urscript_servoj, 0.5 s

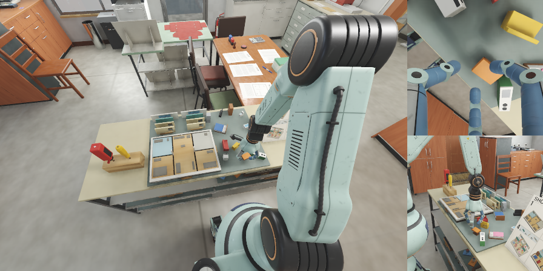R joints 13 33 130 4 16 48, 337 -79 74, -6 2 -100, 42 -91 -4, 47, tips 0 -32 147, 27 16 147, -27 16 147. Torso joints 314. Base. Camera 39 198 774, 55 -9 -83, -17 -99 0
servoj([0.2234, 0.5803, 2.2605, 0.0762, 0.2841, 0.8442])
rq_move(170)
set_thumb([0.000, -0.032, 0.147])
set_index([0.027, 0.016, 0.147])
set_middle([-0.027, 0.016, 0.147])
set_torso([0.314])
set_base([0.000, 0.000, 0.0000])

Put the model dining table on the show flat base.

servoj([0.2256, 0.5850, 2.2575, 0.0652, 0.2815, 1.0258])
rq_move(169)
set_index([0.028, 0.016, 0.146])
set_middle([-0.028, 0.016, 0.146])
